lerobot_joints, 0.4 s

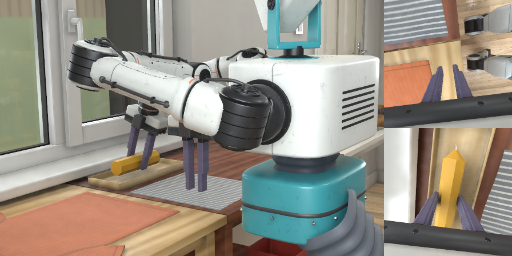R joints 101 17 -121 44 -69 62 -69, 710 -227 50, 31 0 -95, -95 -3 -31, 46. L joints 106 12 -97 112 103 -81 9, 326 -10 84, 0 0 -100, -100 -1 0, 24. Torso joints 216. Base. Camera -449 1046 448, 59 -79 -17, -80 -59 -2
{"right_j1.pos": 100.6, "right_j2.pos": 17.5, "right_j3.pos": -121.2, "right_j4.pos": 44.1, "right_j5.pos": -69.3, "right_j6.pos": 62.1, "right_j7.pos": -68.6, "right_grip.pos": 36, "left_j1.pos": 106.3, "left_j2.pos": 12.2, "left_j3.pos": -96.9, "left_j4.pos": 112.0, "left_j5.pos": 103.5, "left_j6.pos": -81.2, "left_j7.pos": 8.5, "left_grip.pos": 19, "t1.pos": 216.3, "forward.pos": 0.0, "left.pos": 0.0, "turn_left.pos": 0.0}

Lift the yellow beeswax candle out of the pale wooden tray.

{"right_j1.pos": 110.7, "right_j2.pos": 27.9, "right_j3.pos": -124.4, "right_j4.pos": 69.9, "right_j5.pos": -74.5, "right_j6.pos": 60.0, "right_j7.pos": -54.8, "right_grip.pos": 28, "left_j1.pos": 106.4, "left_j2.pos": 12.2, "left_j3.pos": -96.8, "left_j4.pos": 111.9, "left_j5.pos": 103.6, "left_j6.pos": -81.2, "left_j7.pos": 8.5, "left_grip.pos": 19, "t1.pos": 215.1, "forward.pos": -0.3, "left.pos": 0.0, "turn_left.pos": 0.0}
